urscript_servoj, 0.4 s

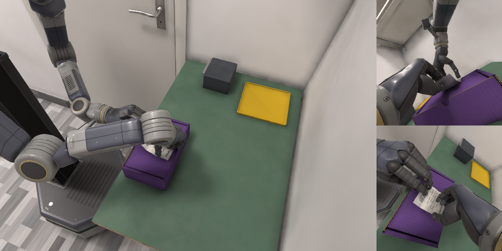R joints -2 52 -26 56 45 -95 -54, 534 -15 910, -12 -20 -97, 8 98 -21, 30, tips 15 24 124, 21 71 126, 4 68 125, -12 70 122, -27 73 109. L joints -1 -10 -41 91 65 44 -72, 470 6 930, 87 -1 -49, -49 0 -87, 0, tips 15 -39 124, 21 -53 125, 4 -55 125, -12 -49 121, -27 -51 109. Torso joints 621. Base. Camera 732 -381 1605, -18 56 -81, 94 33 2
servoj([-0.0378, 0.9089, -0.4575, 0.9770, 0.7927, -1.6608, -0.9488]) # right
rq_move(175) # right
set_thumb([0.015, 0.024, 0.124]) # right
set_index([0.021, 0.071, 0.126]) # right
set_middle([0.004, 0.068, 0.125]) # right
set_ring([-0.012, 0.070, 0.122]) # right
set_little([-0.027, 0.073, 0.109]) # right
servoj([-0.0166, -0.1820, -0.7184, 1.5856, 1.1270, 0.7755, -1.2503]) # left
rq_move(255) # left
set_thumb([0.015, -0.039, 0.124]) # left
set_index([0.021, -0.053, 0.125]) # left
set_middle([0.004, -0.055, 0.125]) # left
set_ring([-0.012, -0.049, 0.121]) # left
set_little([-0.027, -0.051, 0.109]) # left
set_torso([0.621])
set_base([0.000, 0.000, 0.0000])

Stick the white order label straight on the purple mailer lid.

servoj([-0.0417, 0.9073, -0.4622, 0.9572, 0.7893, -1.6578, -0.9535]) # right
rq_move(157) # right
set_index([0.021, 0.073, 0.126]) # right
set_middle([0.004, 0.079, 0.128]) # right
set_ring([-0.013, 0.073, 0.122]) # right
set_little([-0.028, 0.073, 0.109]) # right
servoj([-0.0157, -0.1802, -0.7185, 1.5859, 1.1295, 0.7738, -1.2521]) # left
rq_move(181) # left
set_thumb([0.015, -0.022, 0.124]) # left
set_index([0.021, -0.065, 0.125]) # left
set_middle([0.004, -0.067, 0.125]) # left
set_ring([-0.012, -0.064, 0.122]) # left
set_little([-0.027, -0.069, 0.109]) # left
set_base([0.000, 0.000, 0.0002])
